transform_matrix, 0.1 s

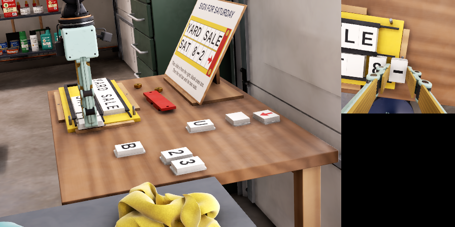R 675 19 43, 0 0 -100, 0 -100 0, 43. Camera 587 -1341 456, 21 93 -30, 96 -25 -9
matrix: 1.000 0.000 0.001 0.675 0.000 -1.000 -0.004 0.019 0.001 0.004 -1.000 0.043; gripper: 0.043

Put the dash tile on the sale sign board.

matrix: 1.000 0.002 0.001 0.675 0.002 -1.000 -0.004 0.049 0.001 0.004 -1.000 0.041; gripper: 0.034
